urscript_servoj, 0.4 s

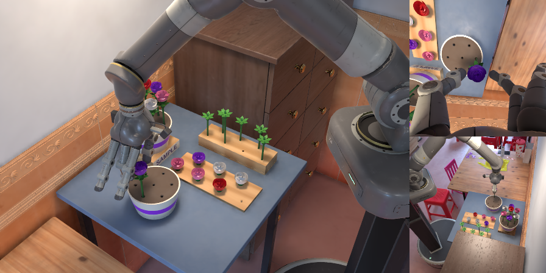R joints 8 44 -13 95 4 50 -97, 618 -171 986, 1 4 -100, 60 80 4, 51, tips 0 -38 176, 30 123 159, 0 36 178, -30 123 159. Torso joints 891. Base. Camera 574 713 1827, -11 -75 -65, -99 15 0
servoj([0.1460, 0.7676, -0.2323, 1.6656, 0.0781, 0.8673, -1.6941])
rq_move(170)
set_thumb([0.000, -0.038, 0.176])
set_index([0.030, 0.123, 0.159])
set_middle([0.000, 0.036, 0.178])
set_ring([-0.030, 0.123, 0.159])
set_torso([0.891])
set_base([0.000, 0.000, 0.0000])

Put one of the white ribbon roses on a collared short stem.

servoj([0.1406, 0.7300, -0.2397, 1.6688, 0.0534, 0.9068, -1.6950])
rq_move(169)
set_index([0.030, 0.125, 0.156])
set_ring([-0.030, 0.125, 0.157])
set_base([0.000, 0.000, 0.0001])
